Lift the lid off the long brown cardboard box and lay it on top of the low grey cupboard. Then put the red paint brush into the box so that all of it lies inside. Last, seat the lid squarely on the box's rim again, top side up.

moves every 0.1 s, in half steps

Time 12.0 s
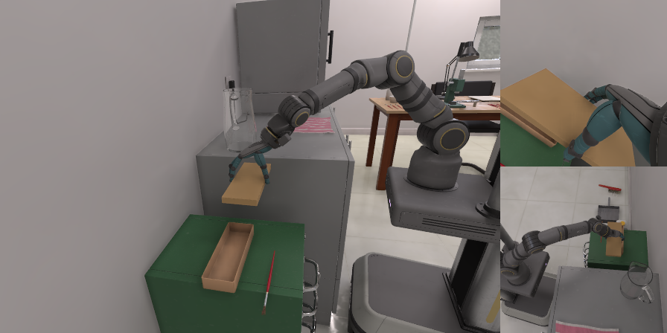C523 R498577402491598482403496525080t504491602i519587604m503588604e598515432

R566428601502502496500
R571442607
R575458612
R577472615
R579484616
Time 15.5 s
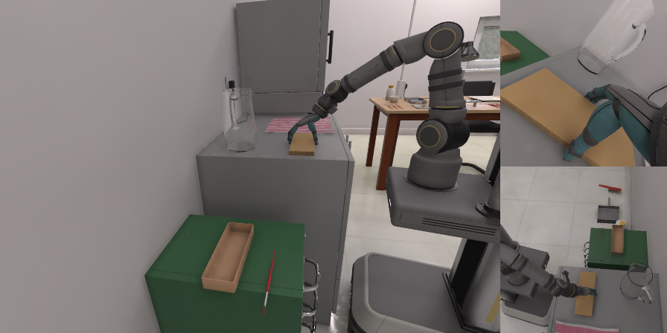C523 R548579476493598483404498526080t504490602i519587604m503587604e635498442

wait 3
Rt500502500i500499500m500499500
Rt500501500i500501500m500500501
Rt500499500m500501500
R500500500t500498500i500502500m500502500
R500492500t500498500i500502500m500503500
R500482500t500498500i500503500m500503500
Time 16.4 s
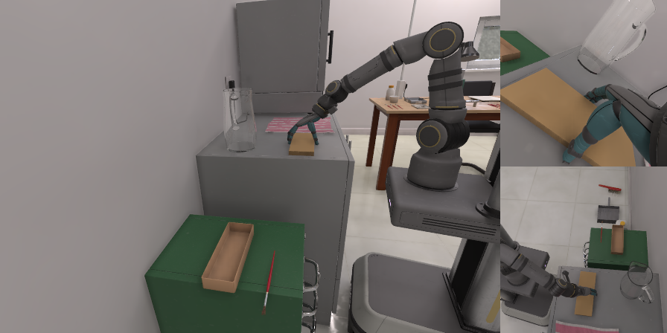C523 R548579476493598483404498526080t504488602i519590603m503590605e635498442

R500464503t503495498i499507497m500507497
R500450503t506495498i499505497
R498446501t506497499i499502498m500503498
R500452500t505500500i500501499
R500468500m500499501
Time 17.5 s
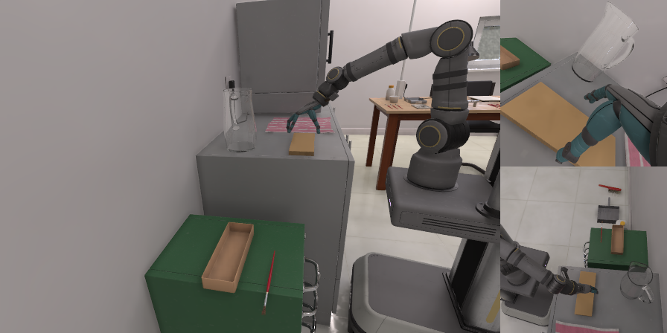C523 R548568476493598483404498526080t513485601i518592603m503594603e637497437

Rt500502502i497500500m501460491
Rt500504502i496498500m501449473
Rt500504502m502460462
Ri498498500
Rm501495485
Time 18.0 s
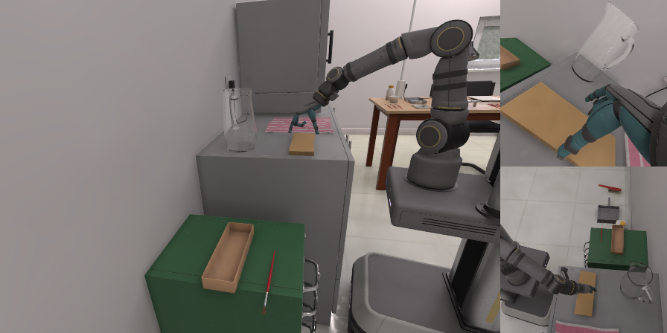C523 R548568476493598483404498526061t513489603i513589603m505537566e637497437

Rm500499495
Rm500500498
hold
Rm500500499
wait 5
R494500487t500502501i500496501
R488500466t500508501i500488496
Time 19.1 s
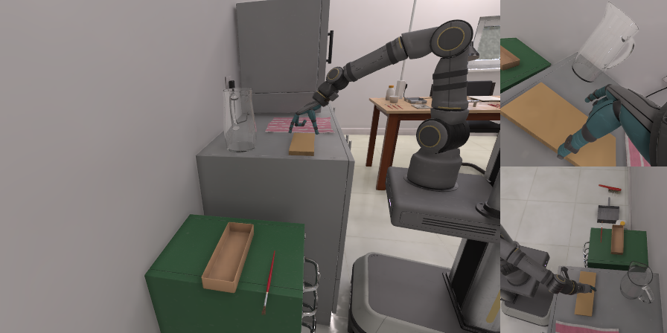C523 R547568475493598483404498527059t513490603i513586604m505537562e637497437

R477498436t500510498i500482488
R467498411503500500500t500512494i500486488
R460496391i500490492
R458496377504498499500i501490497e502500465
R457496373504498499500t501500490i501491499e497500471
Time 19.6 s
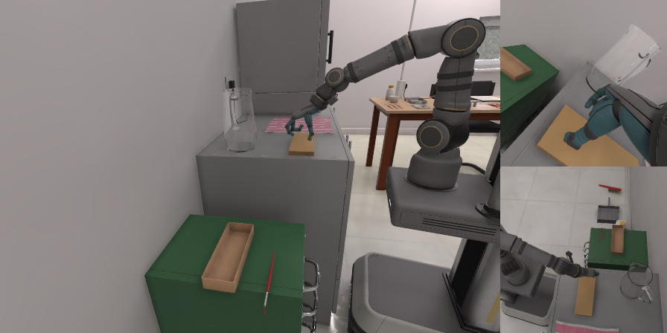C523 R540567455494599485403498526031t513506602i514563592m505537562e638497431

R454500373506498498500t500502488e492502486
R454506373507498497500t500508491i500495500
R454512373507496497500t501510494i501495500
R454516373506496498500t501510497
R452522374506496501500t501510499i500498500
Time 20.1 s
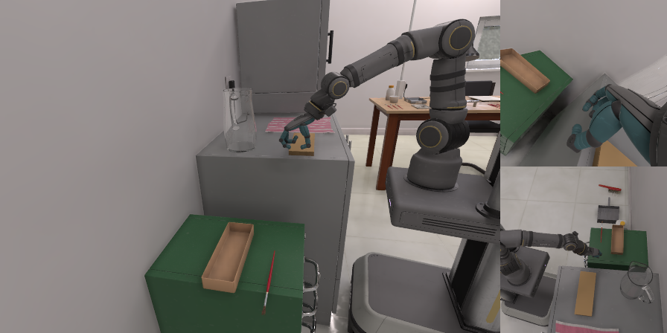C523 R531569428497599490403500523017t514517590i515555591m505537562e634498435

R452532377508498501500t500502500i500498499
R453542378510498500500t500505499i501492497m500500498
R456548382509498498500t500501500i500500501m501500500
R459554382509498498500t501503500i500502501m500500501
R460558383507498499500t500503499i499500500m500500501
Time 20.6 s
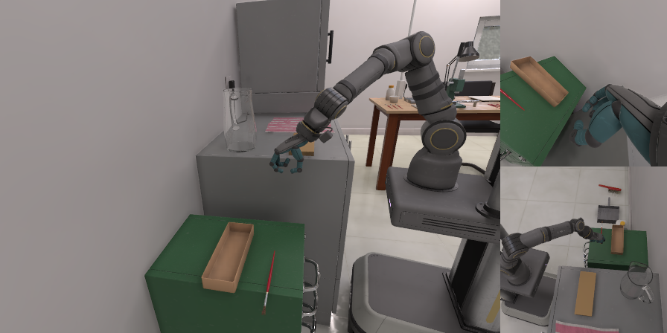C523 R522579403499600496402500522010t514522590i515554591m505536562e615504440

R461560382507498499500t500502500i499502500
R461560382i500501500
R463560384504498499500
R461560385
R461560385
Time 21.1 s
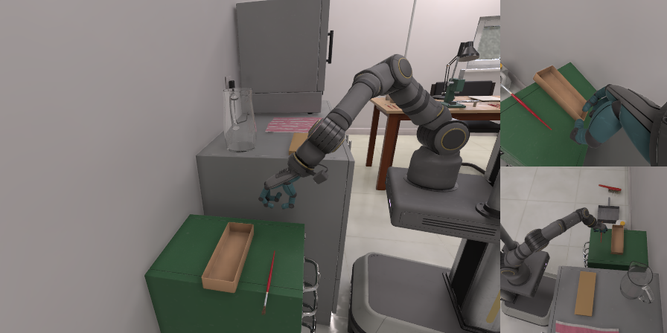C523 R514592379500600500402500521009t514524590i515555591m505536562e596518429

R462562386
R465566392e453600417
R471578413
R478588438
R488582466
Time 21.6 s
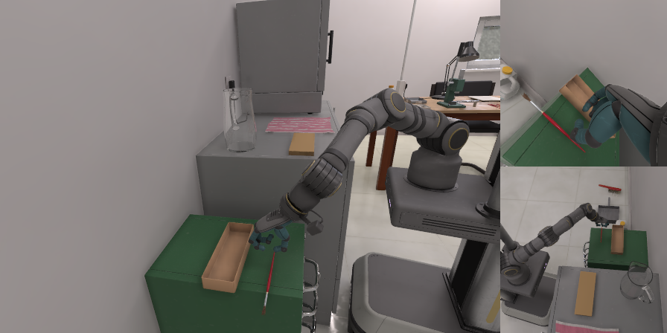C523 R507608360500600500402500521009t514524590i515555591m505536562e586537412

R493566485
R497540497
hold
hold
hold
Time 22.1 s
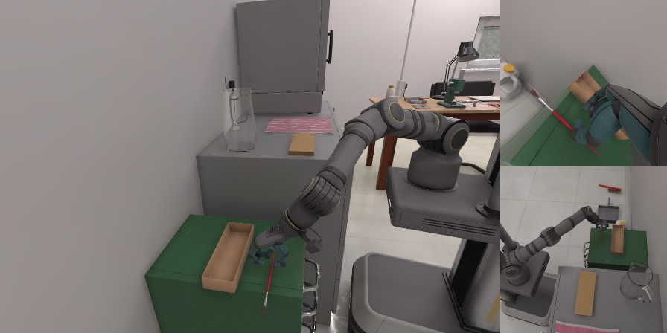C523 R507615358500600500402500521009t514524590i515555591m505536562e585543409

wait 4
R501496502
hold
hold
hold
R500512503
R500526503
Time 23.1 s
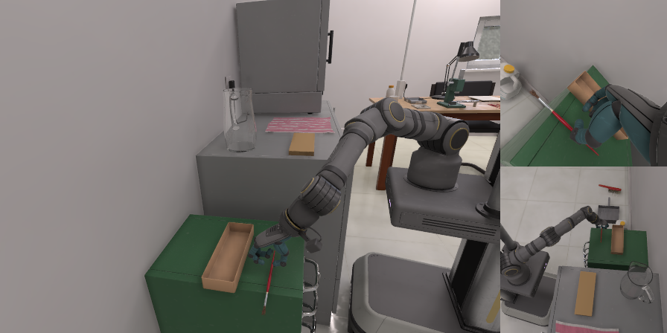C523 R507615358500600500402500521009t514524590i515555591m505536562e585543410

R501546502
R501556502
R501556502
R501546502
R500532500
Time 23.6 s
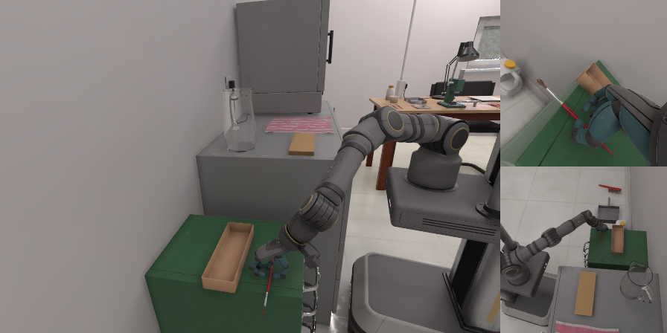C523 R507625359500600500402500521009t514524590i515555591m505536562e585548408

R500522500
R498512501
R501506502
hold
hold
Rt500502500i500498501
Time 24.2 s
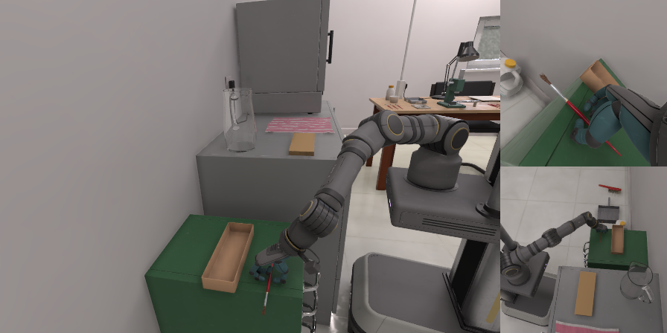C523 R507628358500600500402500521009t514524590i515555591m505536562e584550407

R501502502502500499500t500505500i500496501
hold
Ri500496500
Ri500496500
R501502502500500500500i500496501
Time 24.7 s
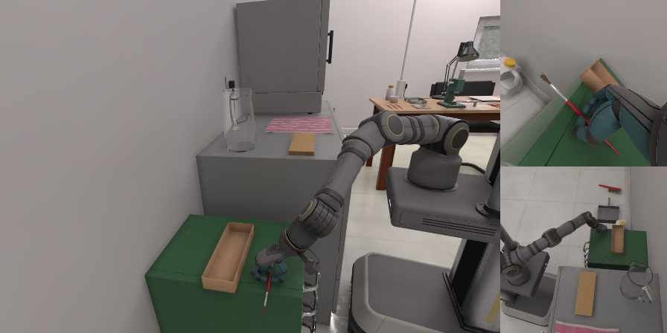C523 R507628359500600500402500521001t514529590i515549591m505536562e584550407

R501502502t500502500i500496501
Rt500503501i500496501
Rt500504500i500496500
Rt500500499i500499499
Rt501502498i501498498m500500498
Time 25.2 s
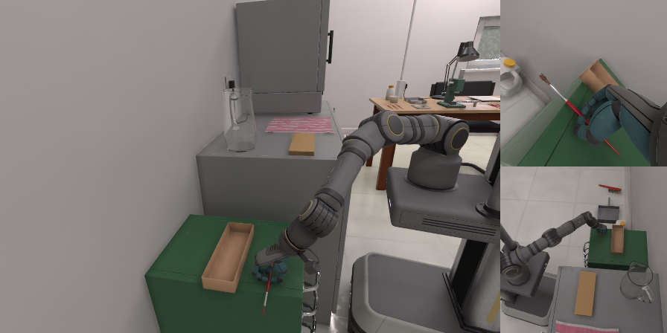C523 R507628359500600500402500521000t514530590i516546591m505536562e584550407

R503504500m500500497
R503502500t501503499i501497499
R503494500m500500497
R503486500
R501476502i500497499m500500497
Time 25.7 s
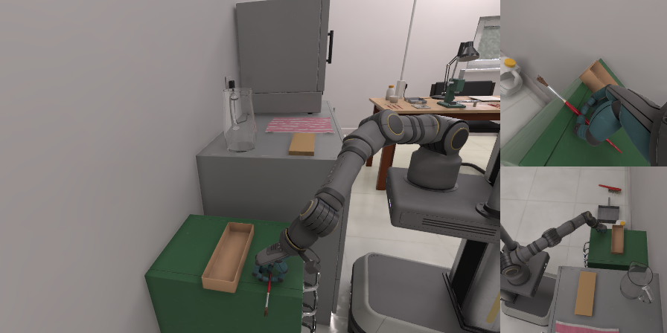C523 R507627359500600500402500521000t515531590i516545591m505537558e585550407

R500468503t500503499
R498448501
R500432500i500497499m500500498e504468515
R501424502
R501432502
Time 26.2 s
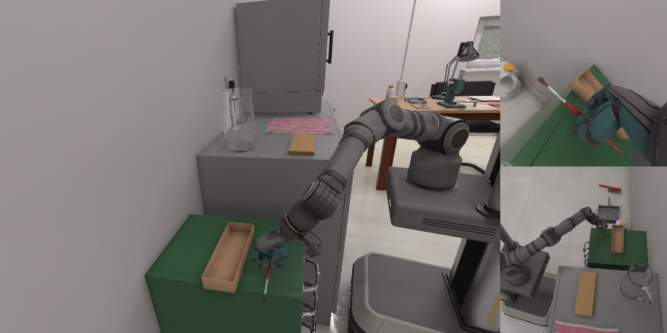C523 R507615358500600500402500521000t514531590i516545592m505537555e585544409

R501452502
hold
hold
hold
hold
R484494513498500501500
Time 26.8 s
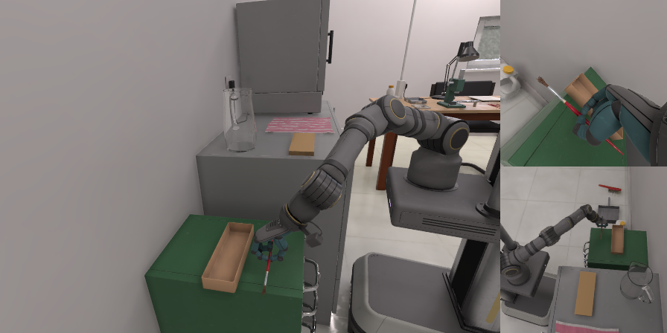C523 R507611359500600500402500521000t514531590i516545592m505537555e586541410

R469490525495500504500
R442484546486502511500
R422482563478502518500
R402484579474502521500
R396496584474502521500
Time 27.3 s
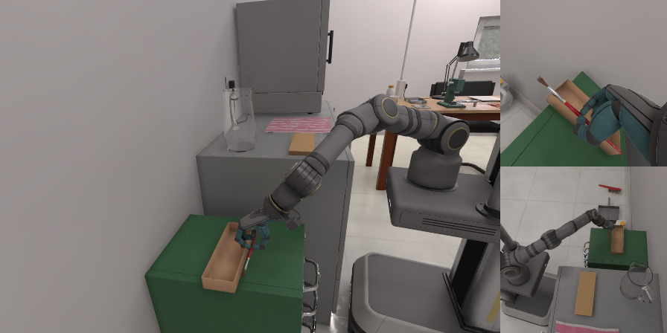C523 R495608367492599490403494522000t514531590i516545592m505537555e584541416

R410520573481502515500
R432542555
R460552533
R481550515
R494544505
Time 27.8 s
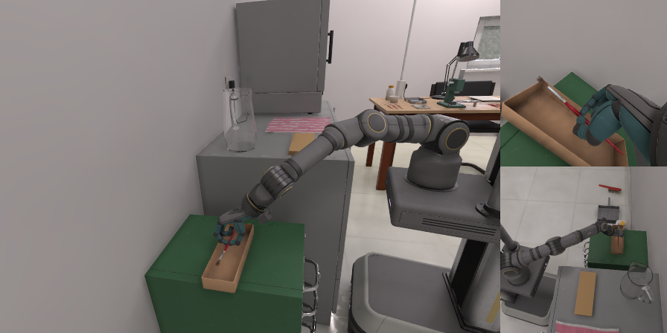C523 R481615378486597482403490524000t514531590i516545592m505537555e580552419

R498538501
R500534500
R501532502
Rt501504499i501496498m500501499
R501510502
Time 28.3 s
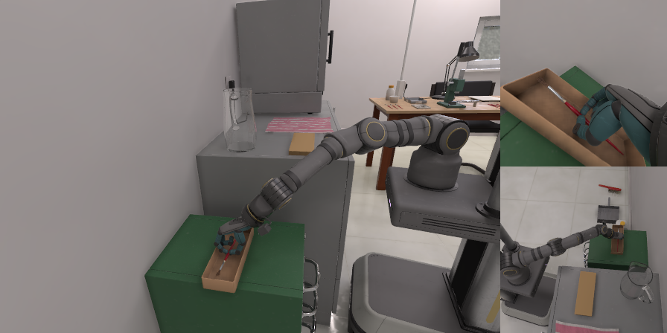C523 R481623378485597483403490524000t514531590i516545592m505537554e580557418

hold
hold
hold
Rt499502502i499503502
hold
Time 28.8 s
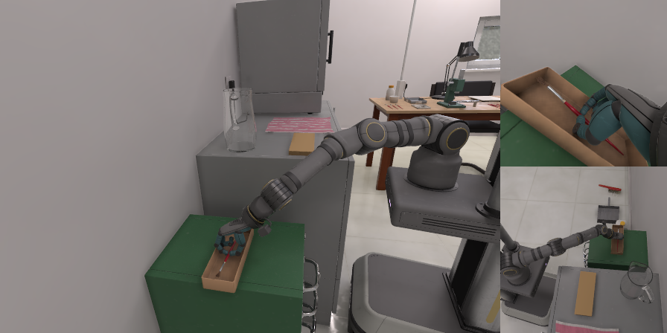C523 R481623378485597482403490524000t515531591i516546592m505538554e580557418

Ri500503502
Ri500500501
Ri501498500
Ri501498500
hold
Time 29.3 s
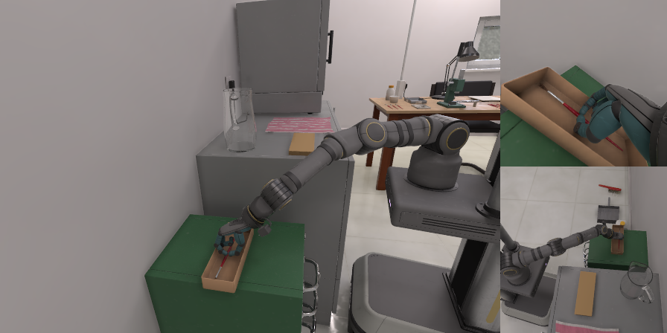C523 R481623378485597482403490524000t514533593i516547594m505538554e580557418

Ri500498500
Ri500498500
hold
Ri500498500
hold
Ri500498500
hold
R500492500i500498500
R500478500
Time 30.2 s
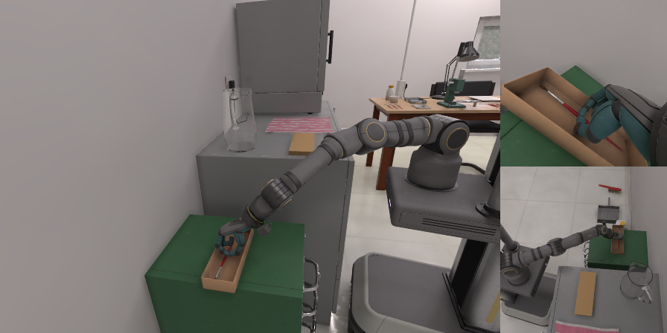C523 R481623378485597482403490524000t514532593i516543595m505538554e580557418

R500458500i500499501e503478513
R501440502i500500501
R505418509
R514394520i500501501
R527384540
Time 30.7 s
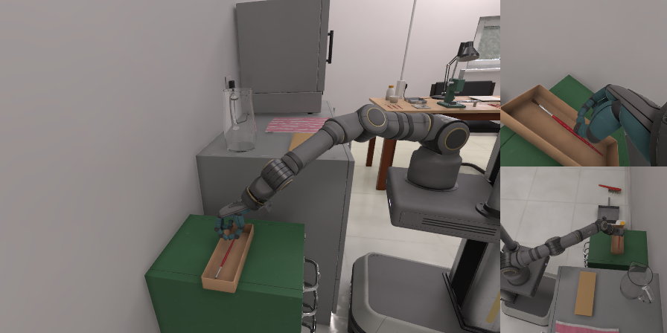C523 R482608379485597482403489524000t514532593i516543596m505538554e581549421

R543390566499500498500
R556404586i500500501
R565414597499500496500e559392589
R569418601i500500501e568404584
R570418603499500496500i500501501e574414579
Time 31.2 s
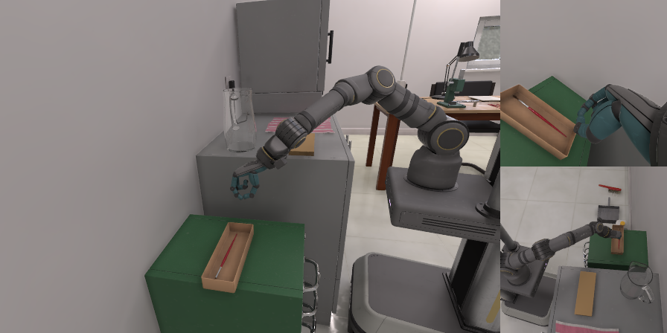C523 R493588397486597482403491524000t514532593i516544598m505538554e590525437

R570420603499500496500
R570420606501500494500i500501501
R570424606499500493500
R572428609i500501501
R574438610498500494500e596456546
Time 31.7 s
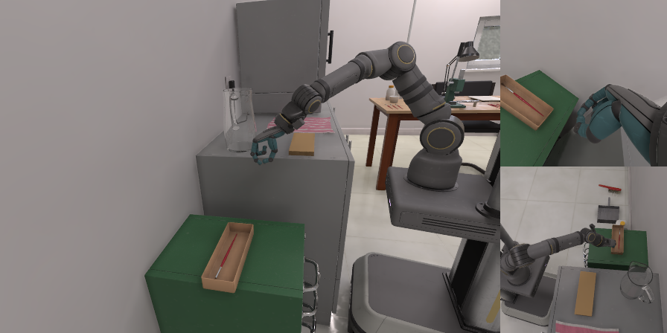C523 R508572419489598481403494524000t514533593i516545599m505538554e609510450

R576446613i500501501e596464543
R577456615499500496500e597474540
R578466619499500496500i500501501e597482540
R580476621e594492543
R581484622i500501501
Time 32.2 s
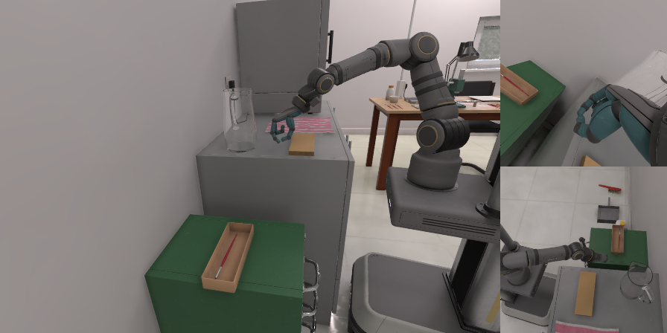C523 R525565443491598481403496524000t514533593i516547600m505538554e629504458

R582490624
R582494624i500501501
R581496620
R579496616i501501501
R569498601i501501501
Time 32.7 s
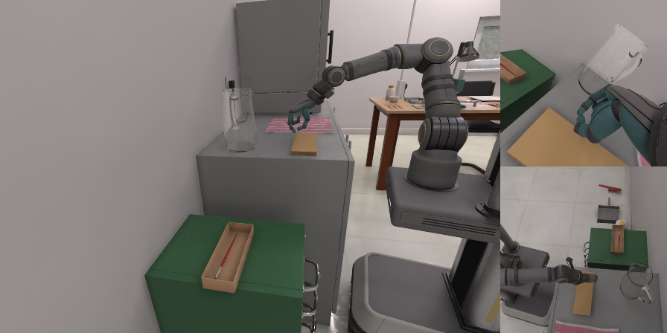C523 R541564467491598480403496524000t514533593i517548602m505538554e648508469

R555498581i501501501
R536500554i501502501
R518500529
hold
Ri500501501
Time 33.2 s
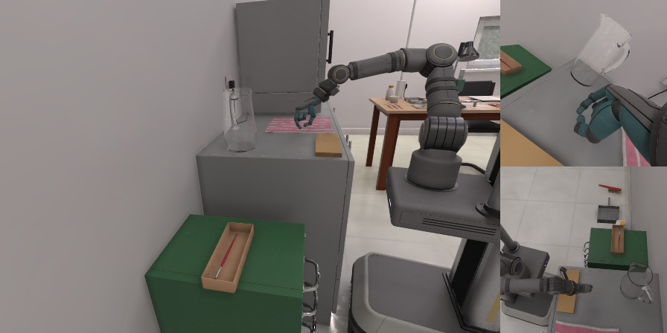C523 R548564476491598480403496524000t514533593i518550603m505538554e655512473

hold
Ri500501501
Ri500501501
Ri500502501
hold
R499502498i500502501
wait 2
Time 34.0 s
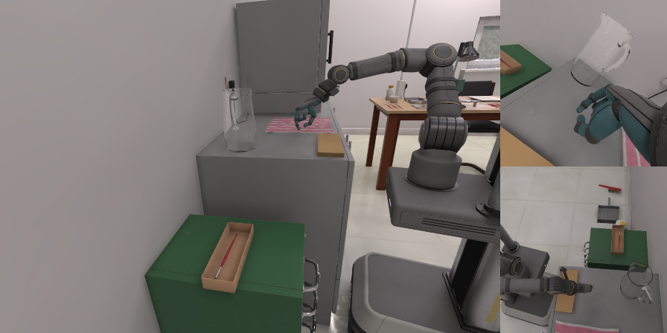C523 R547564476491598480403496524000t514533593i518554606m505538554e655512473

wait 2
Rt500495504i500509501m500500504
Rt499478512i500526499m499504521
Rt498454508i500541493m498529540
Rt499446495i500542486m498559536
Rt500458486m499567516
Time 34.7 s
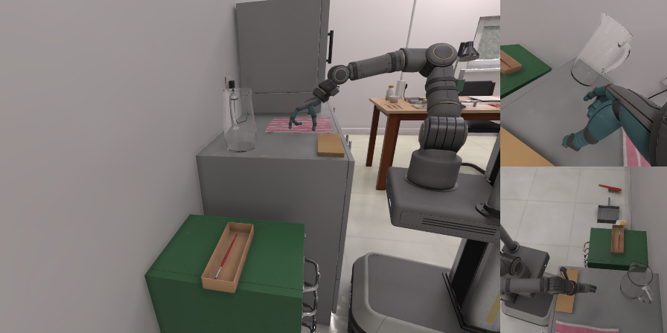C523 R547564476492598480403496524073t512492603i518594600m503562594e655512473

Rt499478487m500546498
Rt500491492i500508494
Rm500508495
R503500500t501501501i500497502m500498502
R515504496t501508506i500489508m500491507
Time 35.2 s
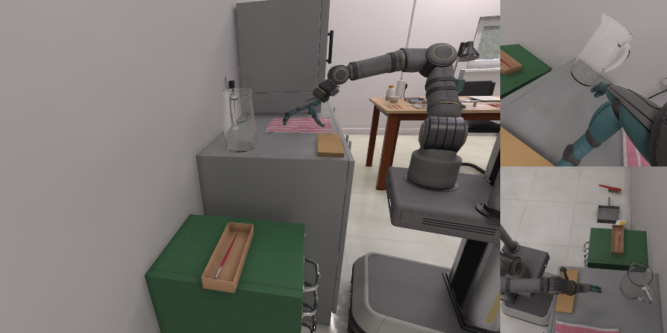C523 R548564476491598480403496524080t513470590i518609591m503609592e655512473

R532510492t500511509i500488509m500489509e532506498
R560518485t500510507i500489507m500490507e558510492
R582524477499500498500t500507504i500495503m500495503e580516484
R600532474t500505502i500497502m500496502e595524475
R601538472t500499500i500500501m500499500e599530469
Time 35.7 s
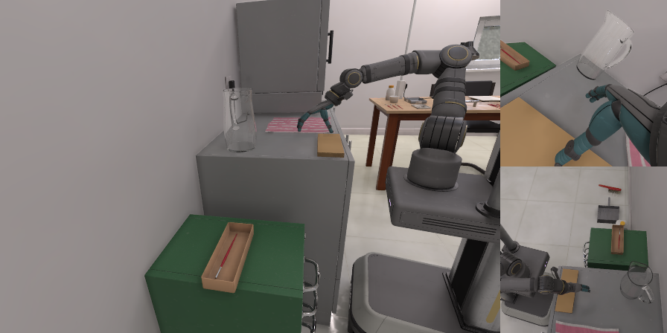C523 R560568473492598480403497524080t513482599i518595600m503596602e667514470

R579544477t500495497i500498501m500498501e575526475
R550550485t500497499i500499501m500499501e543516483
R523548494t500503501i500498501m500501500e515506493
R509540498t500503501i500498501m500501500e502500499
R503524500t500501500i500500499m500500501e497498500
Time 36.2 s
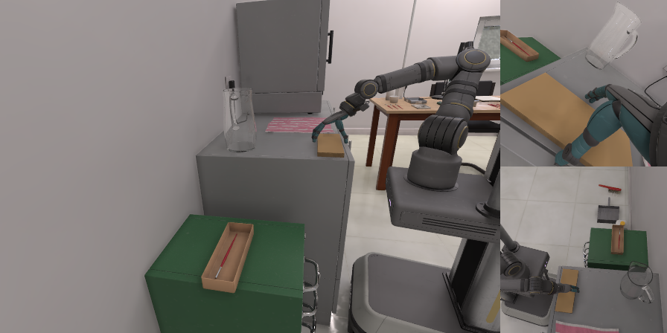C523 R571577470492598480403497524080t513482599i518593602m503595602e677518467

Rt500501500i500499500m500499500e497498500
Rt500502501
Rt500501501i500501500
Rt500502501i500501500m500499500
Ri500499500
Rt498504501i501497501m500497500
Rt498504501
Rt499504501i501497501m499497500
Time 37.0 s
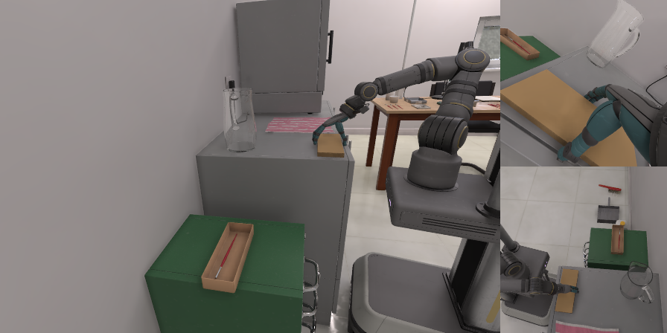C523 R571579470492598480403497524080t511488601i519591603m503591602e677517467

Rt500503501m499497500
Rt500503501i500497501
Rt500503501m500497500
Rt500503501i500497501
Rt501503501m500498500
Rt501503501m501498500
Rm501498500
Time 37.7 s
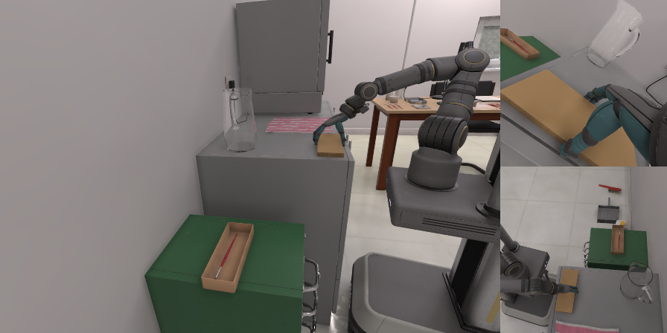C523 R571579470492598480403497524080t512492603i519588604m503588602e677517467

hold
Rt500504501
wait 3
R497500500
hold
R497498500
R498492501
R498480501
R498462501
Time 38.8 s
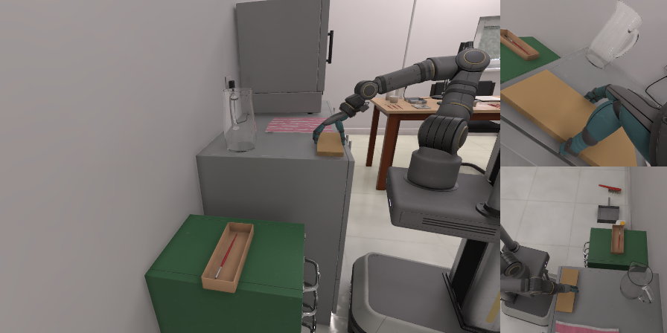C523 R571577470492598480403497524080t512492603i519588604m503588602e677517467

R500448500
R500442500
R500446500
R498462501
hold
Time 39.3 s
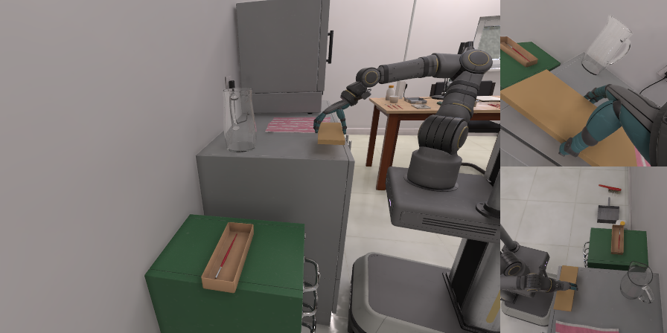C523 R571567470492598480403497524080t512492603i519588604m503588602e679518466

hold
hold
hold
R487500487
R472500471
R447500447
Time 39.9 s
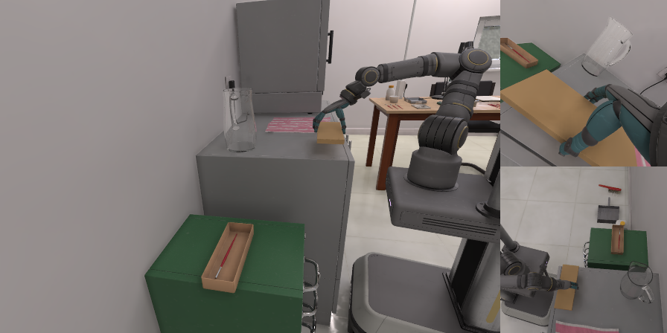C523 R569566468492598480403497524080t512492603i519588604m503588602e677517466

R427500428
R413500411
R405500402
R401500397
R399500397
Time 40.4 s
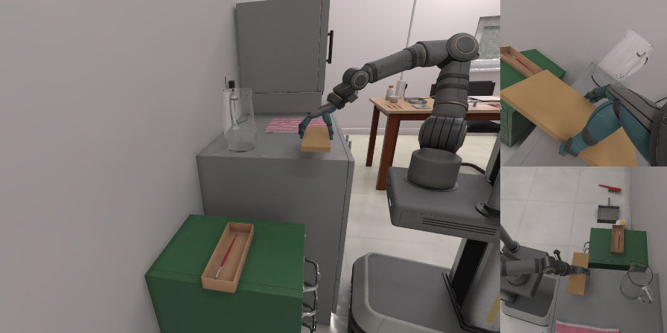C523 R552566450493598480403498524080t512492603i519588604m503588602e658505461

R399500397500500503500
R401500400
R419500416
R437500435499500506500
R451496452
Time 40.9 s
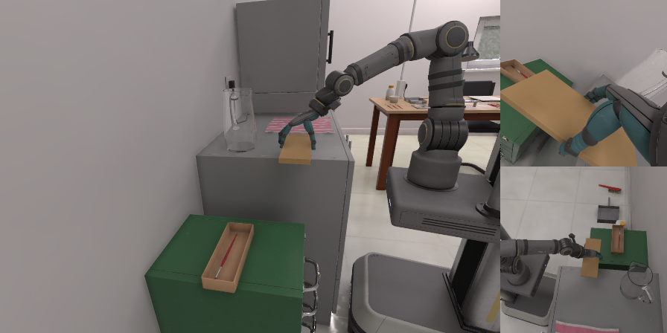C523 R534567431492598480403497524080t512492603i519588604m503588602e638498445

R456494458499498506500
R452494454
R440500438498498504500
R424508422498498504500
R412520409499498506500
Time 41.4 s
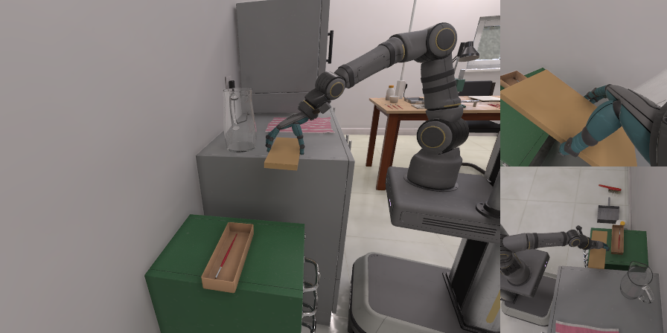C523 R523566420489597479403495523080t512492603i519588604m503588602e627500443

R406532403499498506500
R407546400499498506500
R409558404499498506500
R415570407499498506500
R418578412499498506500e402578455
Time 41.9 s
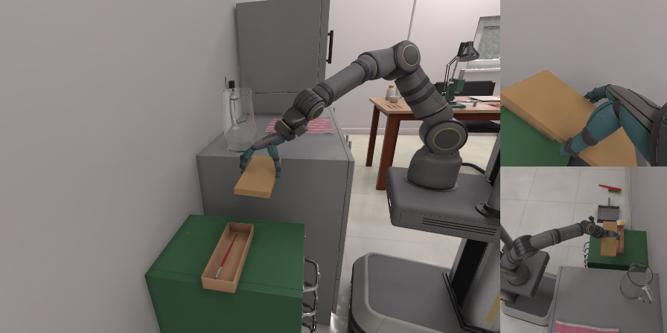C523 R503575400487597478403492522080t512492603i519588604m503588602e604511439

R421584415e409588450
R422588419e415598443
R427594425500500503500e424606438
R435600432
R453600451
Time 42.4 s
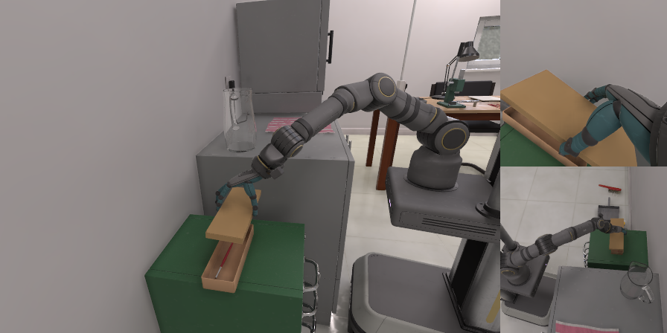C523 R487594383486597478403490521080t512492603i519588604m503588602e586531428

R472594471
R488572489
R497550497
R500528500
hold
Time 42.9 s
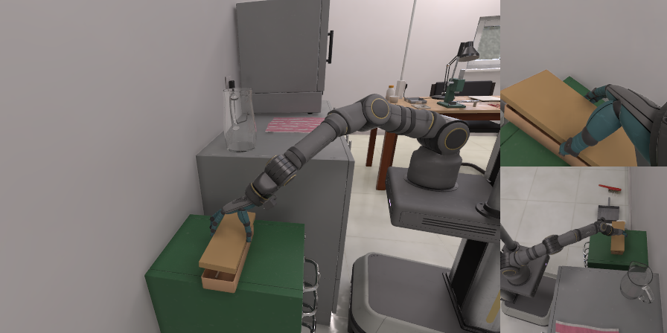C523 R484609379485596478403490521080t512492603i519588604m503588602e582542422

hold
hold
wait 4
R501498504
hold
hold
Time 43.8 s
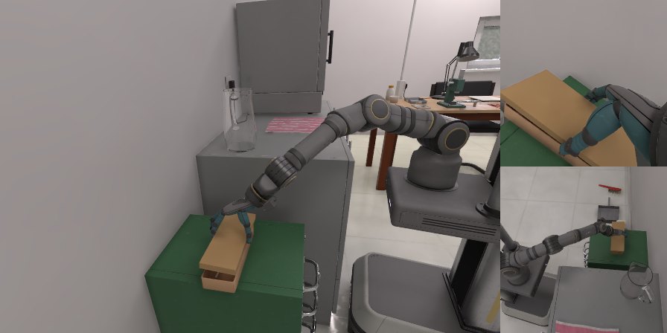C523 R484609379485596478403490521080t512492603i519588604m503588602e582542423

R501498502
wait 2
R502508499498500501500
R502518496
R500524497
R499522498
